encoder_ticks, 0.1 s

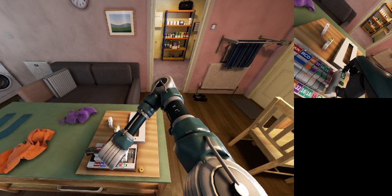R joints 90 35 -120 132 49 -100 143, 391 -119 927, -4 -3 -100, 76 -65 -1, 23, tips 15 21 124, 15 72 125, 6 45 63, -10 43 56, -22 42 51. Torso joints 758. Base. Camera 120 -58 1491, 61 -49 -63, -63 -78 0
3072,2446,685,3555,2607,912,3679,23,15,21,124,15,72,125,6,45,63,-10,43,56,-22,42,51,758,0,0,2048

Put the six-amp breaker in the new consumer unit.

3071,2446,685,3556,2607,911,3680,7,16,43,118,18,49,118,6,45,63,-10,44,56,-22,42,51,758,0,0,2048
